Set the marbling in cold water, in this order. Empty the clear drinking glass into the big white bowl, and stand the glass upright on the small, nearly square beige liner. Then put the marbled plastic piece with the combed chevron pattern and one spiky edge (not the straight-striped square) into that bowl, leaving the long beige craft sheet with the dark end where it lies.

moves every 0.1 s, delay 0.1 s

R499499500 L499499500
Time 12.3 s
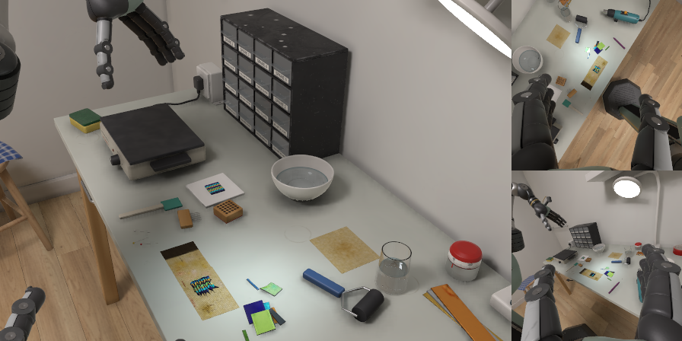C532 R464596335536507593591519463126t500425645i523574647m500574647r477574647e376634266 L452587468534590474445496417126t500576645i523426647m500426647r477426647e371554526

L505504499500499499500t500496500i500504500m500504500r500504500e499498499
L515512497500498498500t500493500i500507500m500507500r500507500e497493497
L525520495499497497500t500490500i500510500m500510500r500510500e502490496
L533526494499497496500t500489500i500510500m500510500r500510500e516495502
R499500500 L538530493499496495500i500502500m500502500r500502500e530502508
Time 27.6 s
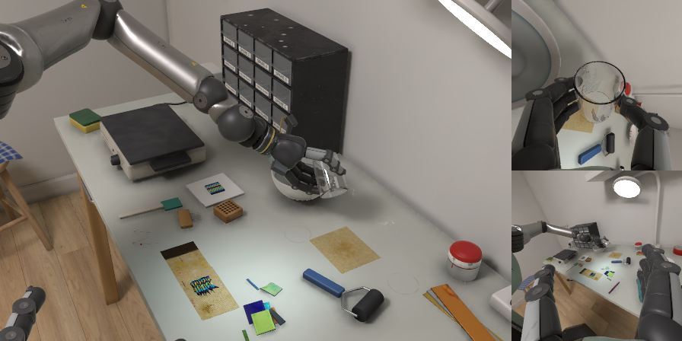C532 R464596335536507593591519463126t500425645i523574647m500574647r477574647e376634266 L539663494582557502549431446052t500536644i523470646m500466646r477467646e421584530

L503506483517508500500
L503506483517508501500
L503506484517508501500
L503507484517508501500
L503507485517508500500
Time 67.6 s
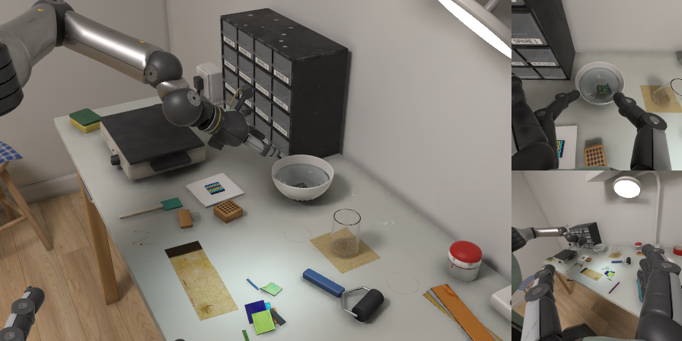C532 R464596335536507593591519463126t500425645i523574647m500574647r477574647e376634265 L505650514571558540544507411050t500534645i523398629m500467647r477398629e394588534

L499499500
hold
hold
hold
hold
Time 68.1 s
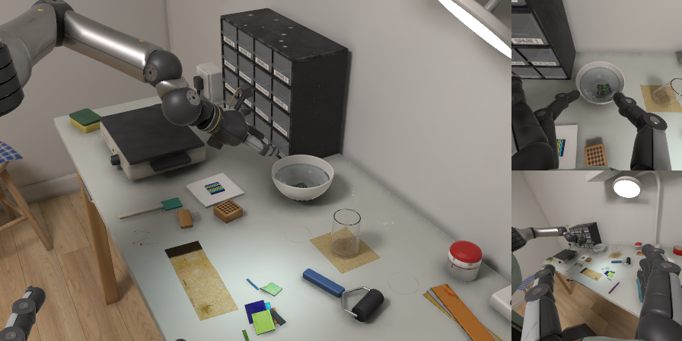C532 R464596335536507593591519463126t500425645i523574647m500574647r477574647e376634265 L505650514571559540544507411050t500534645i523398629m500467647r477398629e394588534

hold
hold
hold
hold
hold
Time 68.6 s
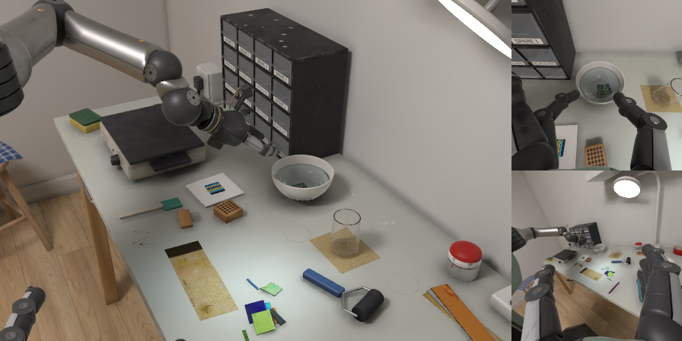C532 R464596335536507593591519463126t500425645i523574647m500574647r477574647e376634265 L505650514571559540544507411050t500534645i523398629m500467647r477398629e394588534

hold
hold
hold
hold
hold
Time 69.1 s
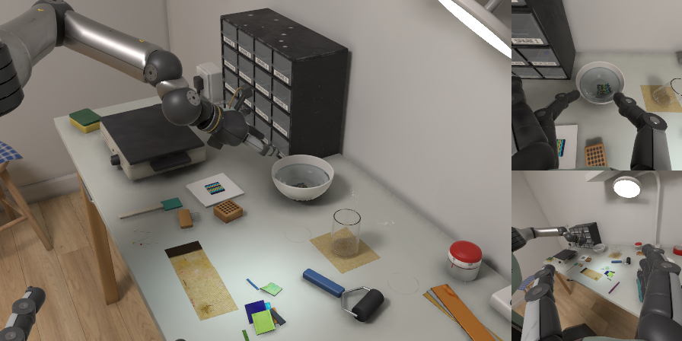C532 R464596335536507593591519463126t500425645i523574647m500574647r477574647e376634265 L505651514571559540544507411050t500534645i523398629m500467647r477398629e394588534

done
